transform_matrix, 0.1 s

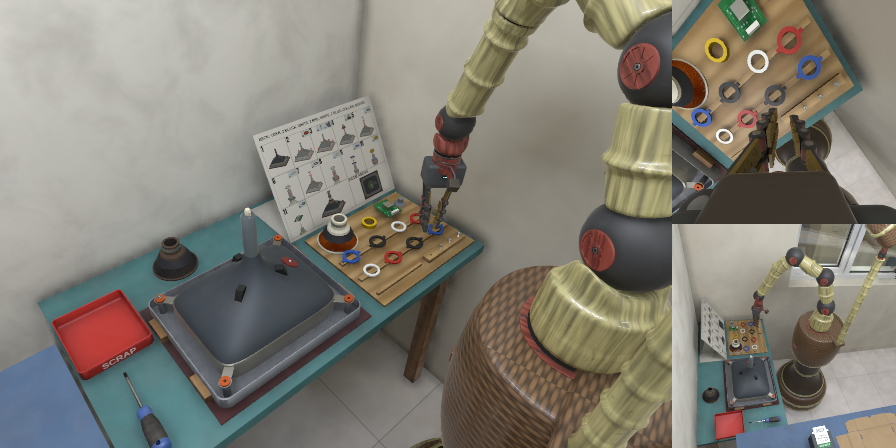R 424 -284 108, 1 1 -100, -72 -69 -1, 20. Base. Camera 81 609 834, 45 -63 -63, -79 -61 5
matrix: 0.690 -0.724 0.010 0.424 -0.724 -0.690 0.011 -0.284 -0.001 -0.015 -1.000 0.108; gripper: 0.020
base: 0.000 0.000 0.000

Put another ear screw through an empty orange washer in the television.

matrix: 0.753 -0.658 0.004 0.401 -0.658 -0.753 -0.002 -0.315 0.005 -0.001 -1.000 0.087
